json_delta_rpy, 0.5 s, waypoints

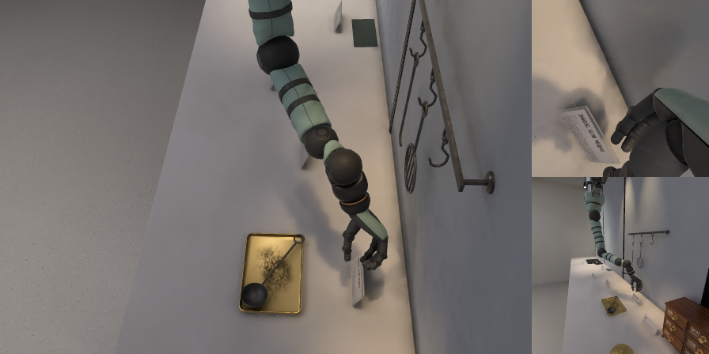R 457 238 110, 52 -29 -80, -4 93 -37, 26, tips 15 26 124, 22 68 125, 5 67 125, -13 68 122, -33 68 109. Base. Camera 1058 140 1142, -62 -10 -78, -8 99 -6

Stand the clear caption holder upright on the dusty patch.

{"arm": {"position": {"x": -1.7, "y": 30.7, "z": -20.1}, "rotation": {"roll": -1.3, "pitch": 3.9, "yaw": 3.4}, "grip": 0.28, "thumb": {"thumb_x": 0.1, "thumb_y": -0.2, "thumb_z": 0.0}, "index": {"index_x": -0.1, "index_y": 0.4, "index_z": 0.1}, "middle": {"middle_x": 0.0, "middle_y": 0.1, "middle_z": 0.0}, "ring": {"ring_x": 0.4, "ring_y": 0.3, "ring_z": 0.0}, "little": {"little_x": -0.2, "little_y": 0.0, "little_z": 0.0}}, "base": {"forward": -0.3, "left": 0.0, "turn_left": 0.0}}
